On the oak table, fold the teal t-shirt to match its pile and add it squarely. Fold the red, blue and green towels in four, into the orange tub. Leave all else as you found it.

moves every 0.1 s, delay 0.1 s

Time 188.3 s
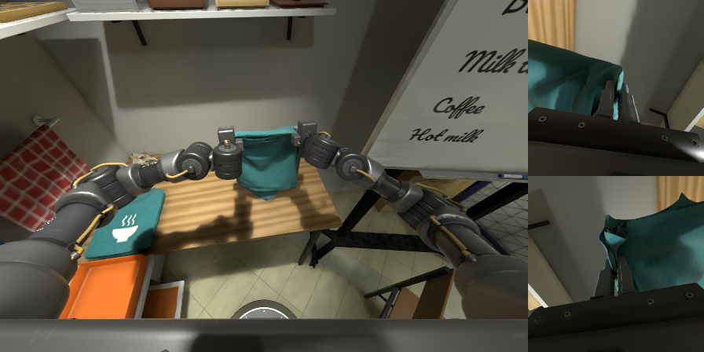C548 R529595395485531594505595469007e604600309 L468595386485531594495405531008e401588320 E500549

hold
hold
hold
hold
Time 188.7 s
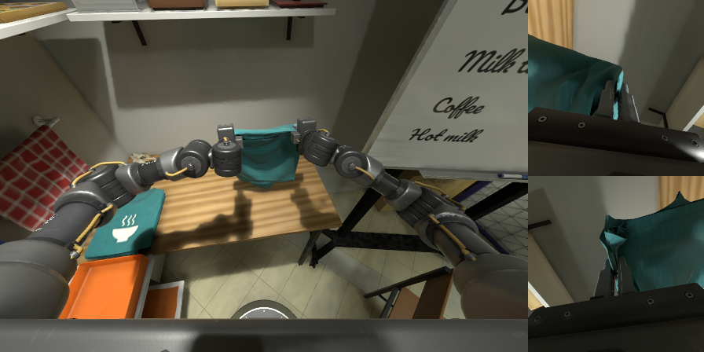C548 R529594396485531594505595469007e603600310 L468594387485531594495405530008e401588321 E500549

hold
hold
hold
hold
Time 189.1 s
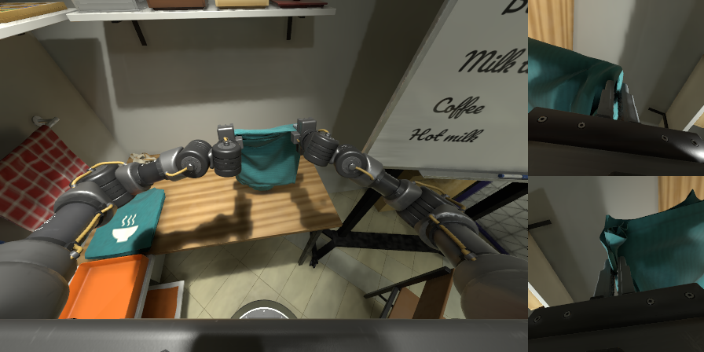C548 R529595396485531594505595469007e603600310 L468594387485531594495405530008e401588320 E500549

hold
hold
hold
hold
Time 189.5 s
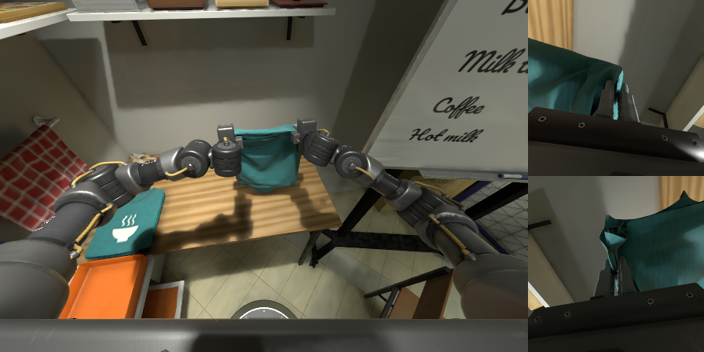C548 R529594396485531594505595469007e603600310 L468594387485531594495405530008e401588320 E500549

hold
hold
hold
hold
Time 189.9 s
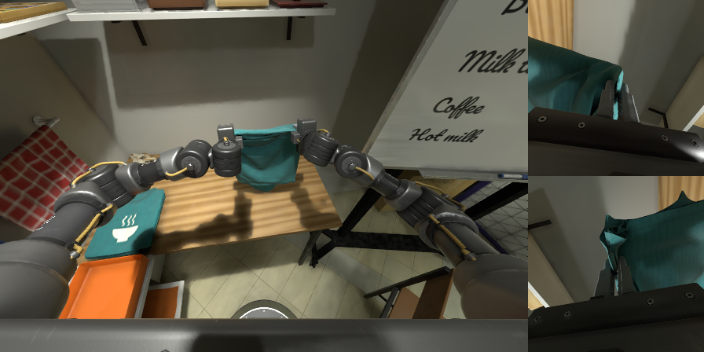C548 R529595396485531594505595469007e603600310 L468594387485531594495405530008e401588320 E500549

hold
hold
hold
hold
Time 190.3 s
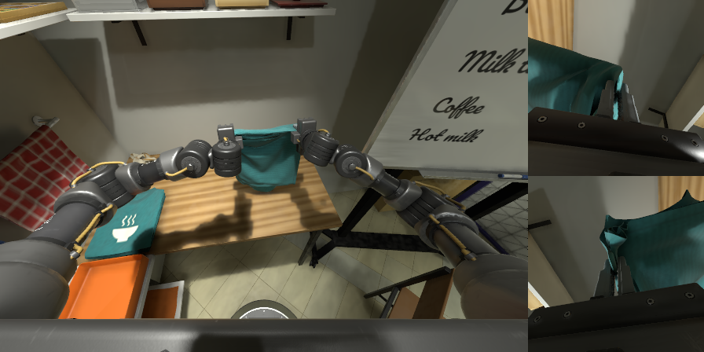C548 R529595396485531594505595469007e603600310 L468594387485531594495405530008e401588320 E500549

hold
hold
B499500501
B492500503
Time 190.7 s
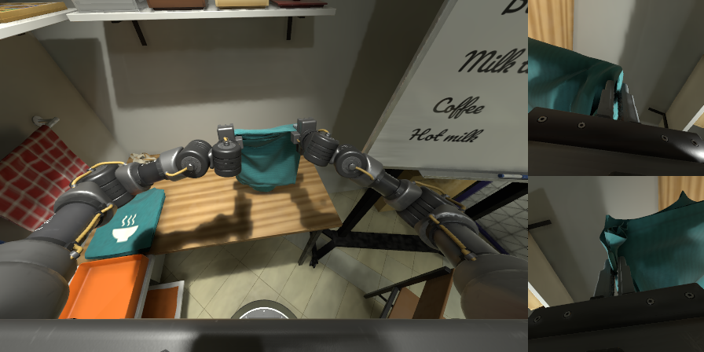C548 R529595396485531594505595469007e603600310 L468594387485531594495405530008e401588320 E500549

B483500507
B481500508
hold
B497500501
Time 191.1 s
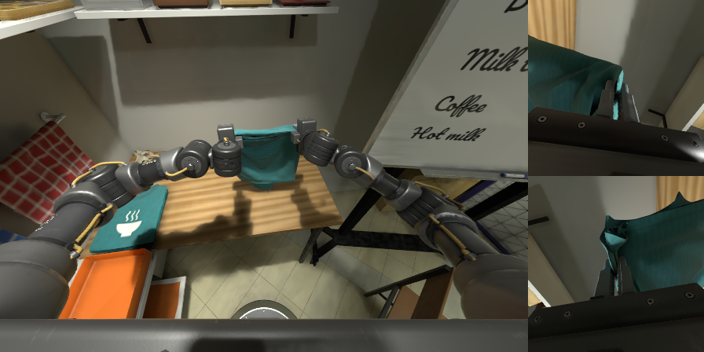C548 R529595396485531594505595469007e603600309 L468595387485531594495405531008e401588320 E500549

B499500500
B498500501
L500501502 B497500501
B496500501
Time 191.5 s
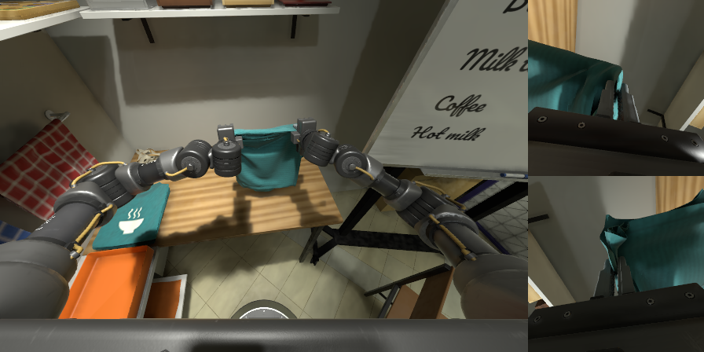C548 R529595396485531594505595469007e603599308 L468595387485531594495405531008e401587319 E500549

B495500502
B494500503
B493500503
B493500503
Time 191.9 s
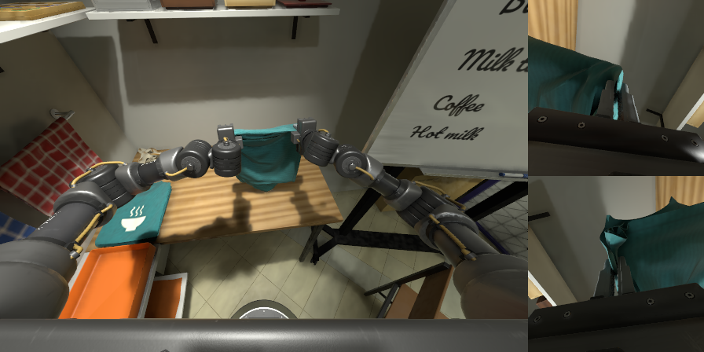C548 R529594396485531594505595470007e603600311 L468594387485531594495405530008e401588322 E500549

B493500503
B492500504
B491500504
B490500504
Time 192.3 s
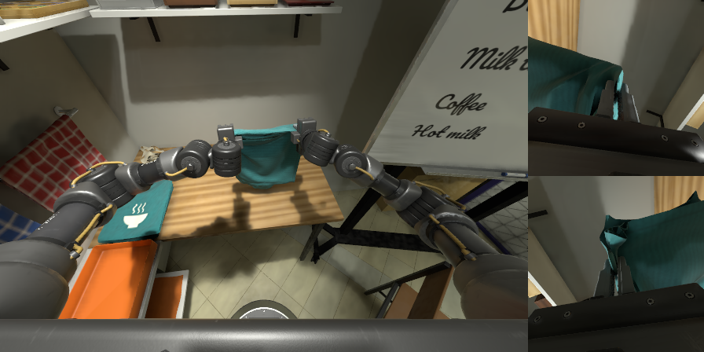C548 R529595396485531594505595469007e603600309 L468595387485531594495405530008e401587320 E500549

B490500504
B490500504
B489500504
B489500504
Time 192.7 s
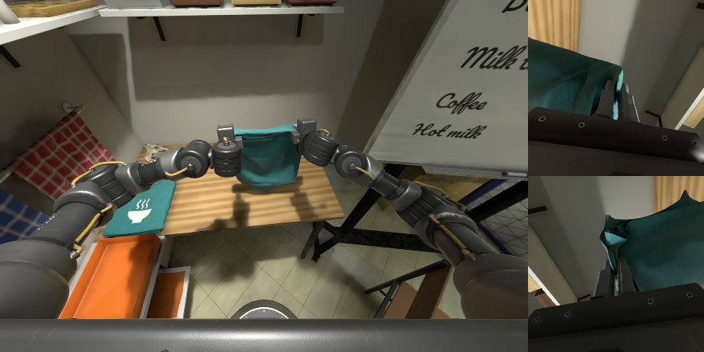C548 R529595396485531594505595469007e603600309 L468595387485531594495405530008e401587320 E500549

B490500505
B490500505
B489500504
B489500504
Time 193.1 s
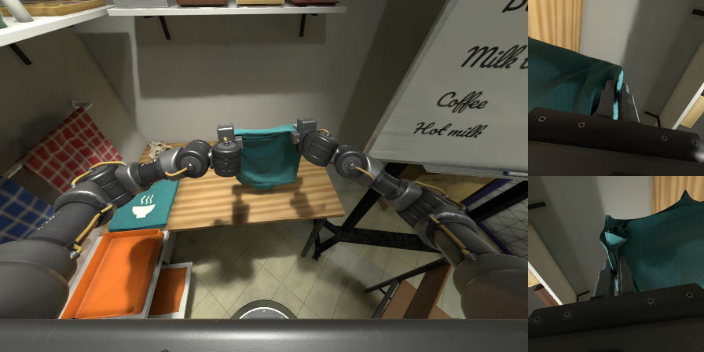C548 R529594396485531594505595470007e603600310 L468594387485531594495405530008e401587321 E500549

B490500504
B490500504
B490500504
B491500504
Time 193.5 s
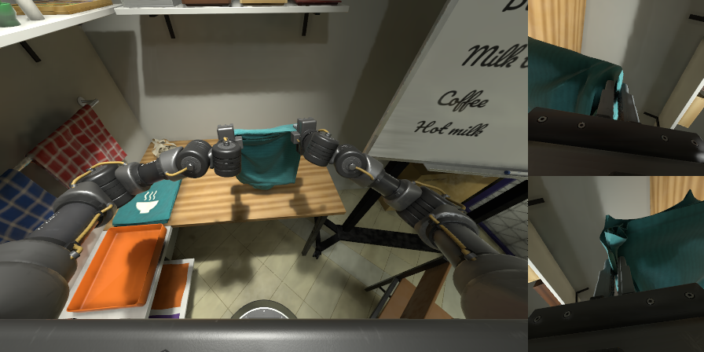C548 R529594396485531594505595470007e603600310 L468594387485531594495405530008e401587321 E500549

B492500504
B493500503
B493500503
B493500502
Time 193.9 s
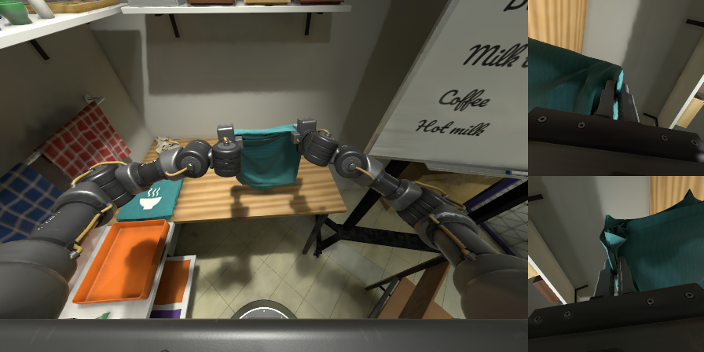C548 R529594396485531594505595470007e603600310 L468594387485531594495405530008e401587321 E500549

B494500502
B496500502
B496500502
hold
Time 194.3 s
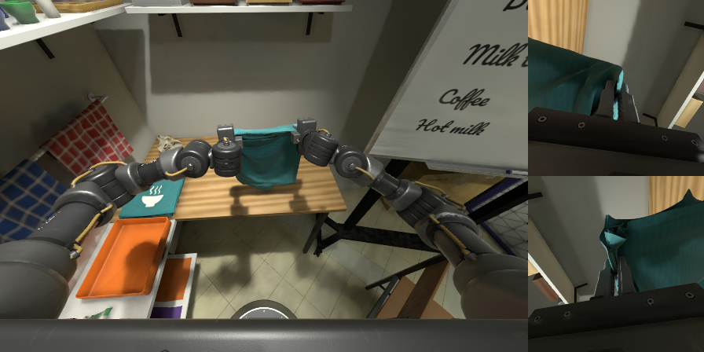C548 R529594396485531594505595470007e603600310 L468594387485531594495405530008e401587321 E500549

B498500501
hold
hold
hold
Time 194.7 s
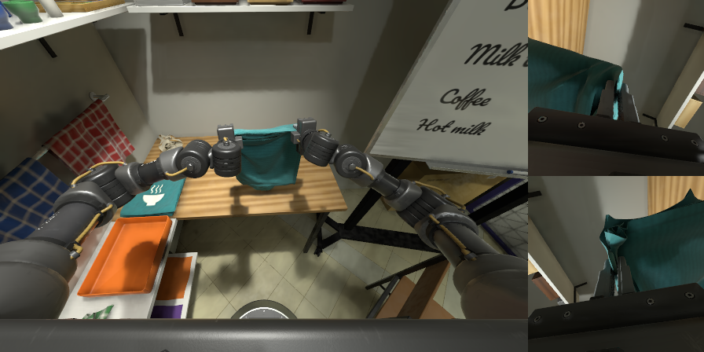C548 R529595396485531594505595469007e603600310 L468595387485531594495405530008e401587320 E500549

hold
R500500500
hold
hold
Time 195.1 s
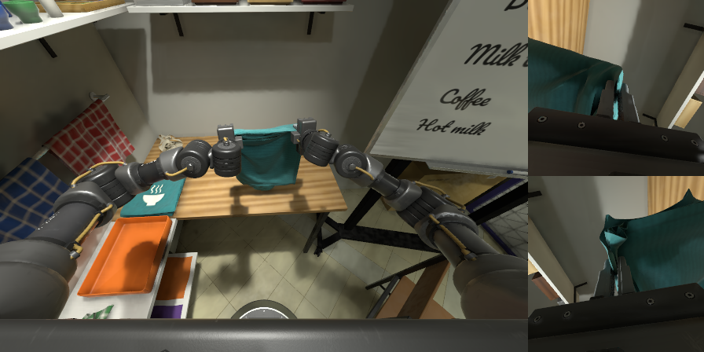C548 R529595396485531594505595469007e603600309 L468595387485531594495405530008e401587320 E500549

hold
hold
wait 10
R497499485501502500500 L497499491501502500500
R493498470502504500500 L493499482502504500500
